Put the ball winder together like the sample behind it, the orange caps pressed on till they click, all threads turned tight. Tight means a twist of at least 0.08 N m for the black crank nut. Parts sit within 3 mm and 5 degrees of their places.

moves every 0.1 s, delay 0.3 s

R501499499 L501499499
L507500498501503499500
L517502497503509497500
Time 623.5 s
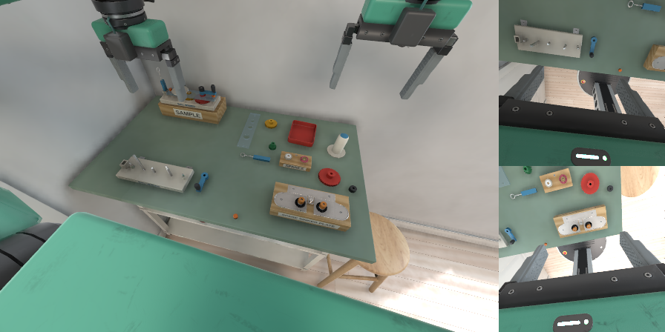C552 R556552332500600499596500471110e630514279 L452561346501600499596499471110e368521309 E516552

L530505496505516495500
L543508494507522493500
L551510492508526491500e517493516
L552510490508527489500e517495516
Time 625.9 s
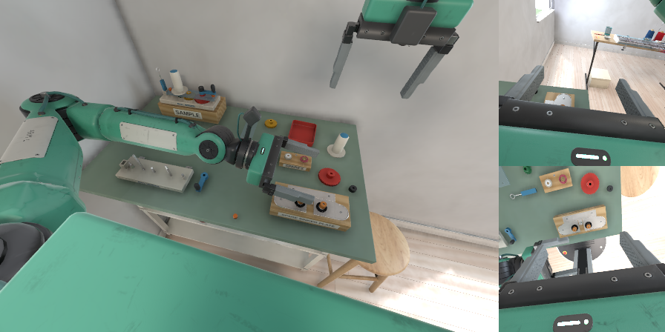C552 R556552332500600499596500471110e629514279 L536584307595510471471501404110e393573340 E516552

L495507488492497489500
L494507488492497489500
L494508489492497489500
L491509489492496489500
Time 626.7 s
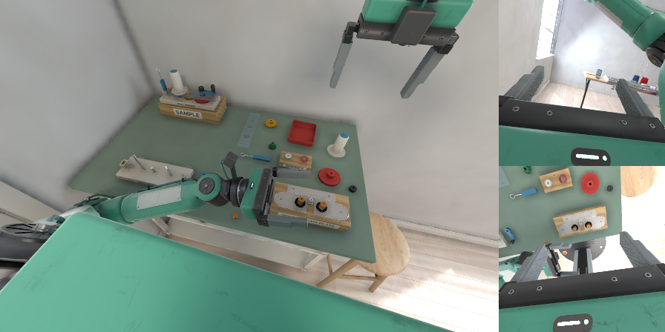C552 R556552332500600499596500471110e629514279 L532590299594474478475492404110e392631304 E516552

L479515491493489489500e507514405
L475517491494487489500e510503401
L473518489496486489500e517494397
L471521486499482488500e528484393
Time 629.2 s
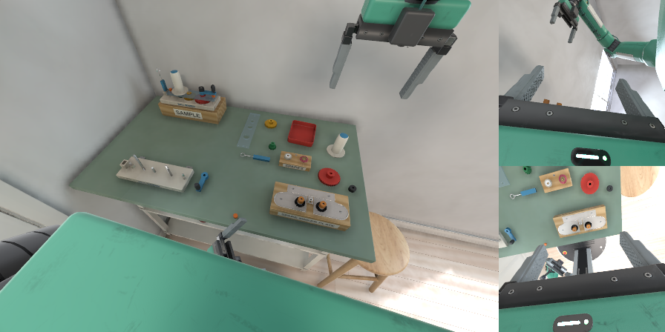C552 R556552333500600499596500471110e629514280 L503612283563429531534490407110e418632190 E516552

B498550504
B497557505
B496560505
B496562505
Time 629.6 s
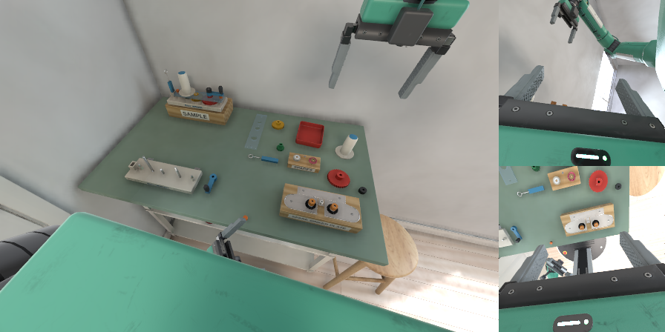C552 R555552333499600499596500471110e628514280 L502612283563429531534490407110e417632191 E516552

B497560505
B497557505
B497550504
B498541503
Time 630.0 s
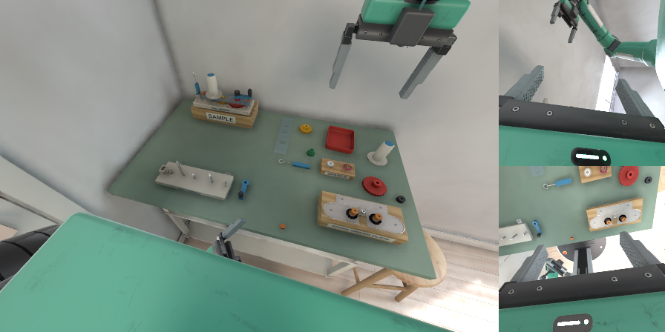C552 R556552333500600499596500471110e626514280 L503612283563429531534490407110e415632191 E516552

B498529502
B499517502
hold
hold
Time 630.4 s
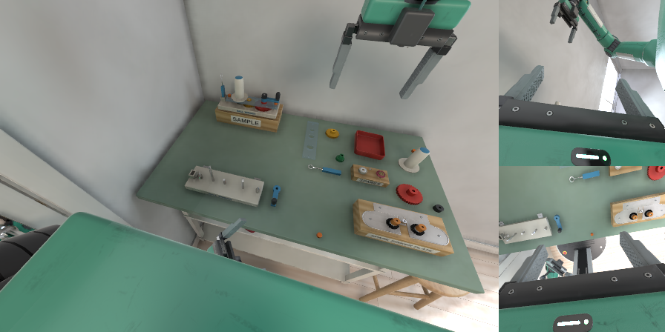C552 R556552333500600499596500471110e631514279 L504612283563429531534490406110e420632190 E516552

hold
hold
hold
hold
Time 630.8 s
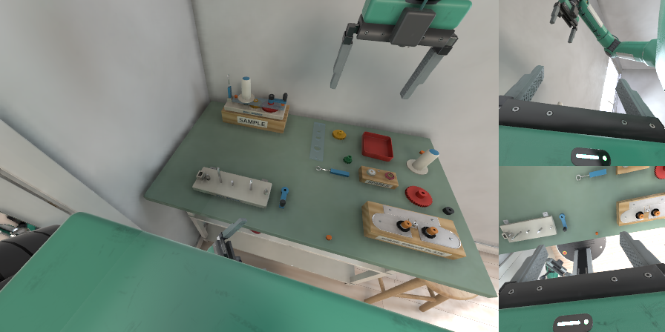C552 R556552333500600499596500471110e630514279 L504612283563429531534490406110e419632190 E516552

hold
hold
E495499
E474497
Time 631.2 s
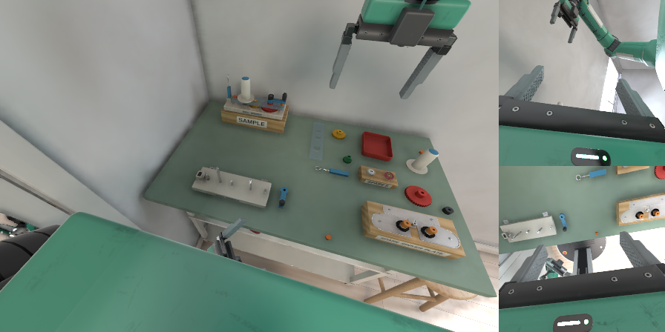C552 R556552333500600499596500471110e630514280 L503612283563429531534490407110e419632190 E516552

E442493
E412490
E397488
E401488
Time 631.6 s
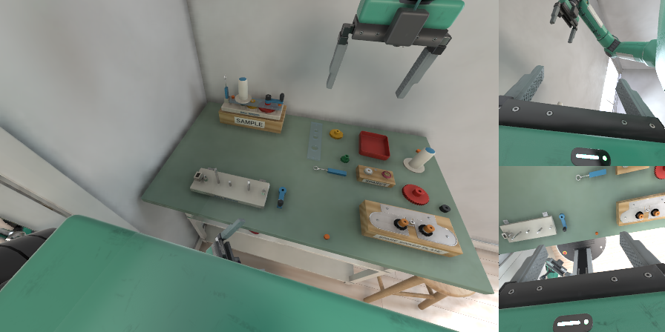C552 R555552334500600499596500473110e629514281 L503612283563429532535490407110e419632189 E516552

E425491
hold
hold
hold
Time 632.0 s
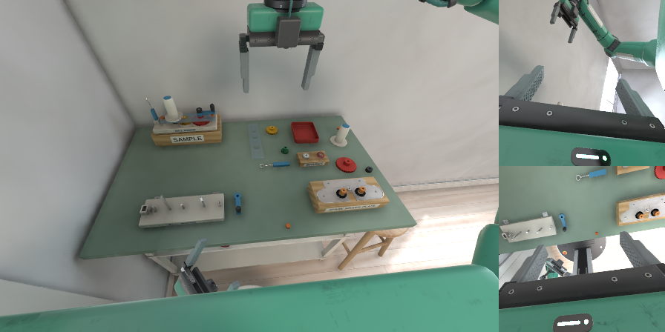C550 R516553345500600499600500509110e604515323 L485613280548429552566490426110e440632162 E495549

hold
hold
hold
hold
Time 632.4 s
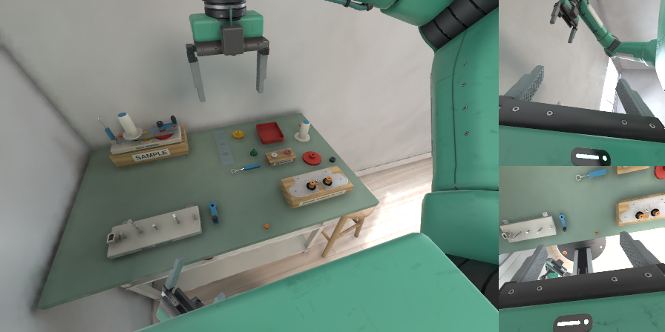C548 R493553346500600499596500528110e584515341 L476613275536429561580490440110e456633151 E483548

R506506502500500500497
R514514506500500500490
R523524512
R530531516500500500493
R534536518e533522497
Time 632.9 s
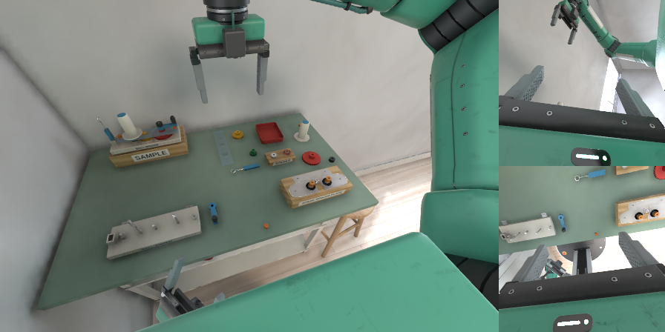C548 R494554346500600499596500529107e585516342 L476613275536429561580490440110e456633151 E483548

R534536518501500500492
R534536518
R534536518500500500493
R534537518
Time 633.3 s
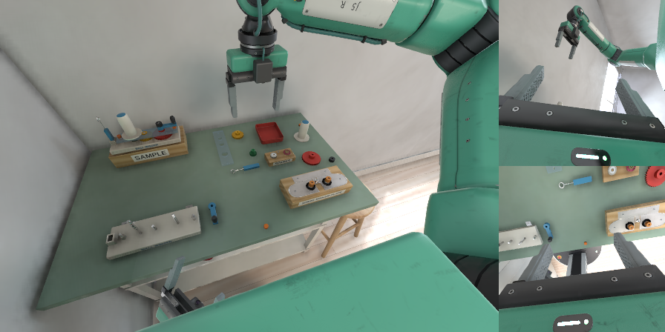C548 R508570354500600499596500528085e597525341 L476613275536429561580490440110e456633151 E483548

R535537518500500500492
R534536518e526520488
R534536518501500500493e524518487
R534536519e523519487
